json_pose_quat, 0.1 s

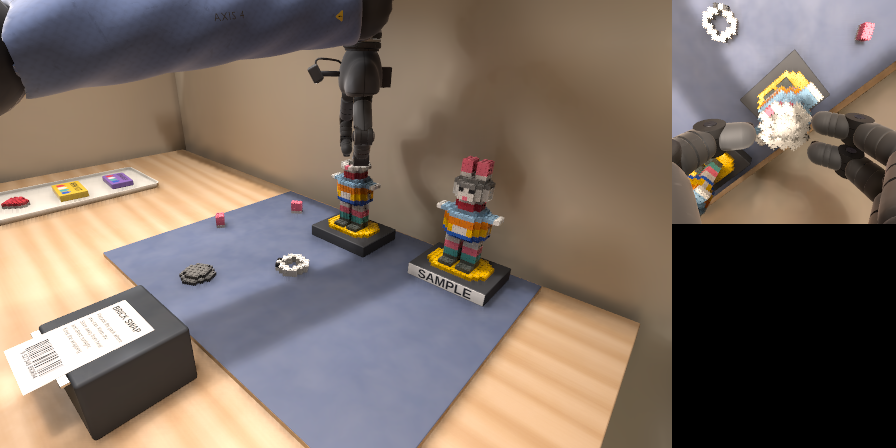R 937 -216 165, -1 0 -100, 70 72 0, 47, tips 0 -36 158, 15 33 160, -15 33 160. Base. Camera 417 -638 356, 67 60 -43, 68 -74 2
{"arm": {"position": [0.937, -0.216, 0.165], "rotation": [0.003, -0.377, -0.926, 0.000], "gripper": 0.047, "thumb": [0.000, -0.036, 0.158], "index": [0.015, 0.033, 0.160], "middle": [-0.015, 0.033, 0.160]}, "base": [0.000, 0.000, 0.000]}

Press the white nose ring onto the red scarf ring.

{"arm": {"position": [0.909, -0.214, 0.173], "rotation": [0.004, -0.462, -0.887, -0.001], "gripper": 0.050, "thumb": [0.000, -0.038, 0.159], "index": [0.015, 0.035, 0.161], "middle": [-0.015, 0.035, 0.161]}}
